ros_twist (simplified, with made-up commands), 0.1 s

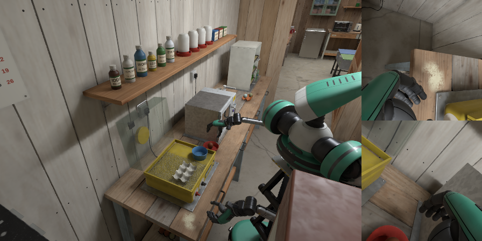R 262 -530 1004, 20 -20 -96, 66 -69 28, 69, tips 15 5 125, 22 88 126, 4 88 125, -12 88 122, -27 91 109. L 514 9 955, 28 -90 -33, -48 -43 76, 34, tips 15 -22 124, 21 -72 125, 4 -71 125, -13 -72 122, -28 -74 110. Camera 841 615 1882, -24 -82 -52, -96 29 -2

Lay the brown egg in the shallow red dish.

finished: true
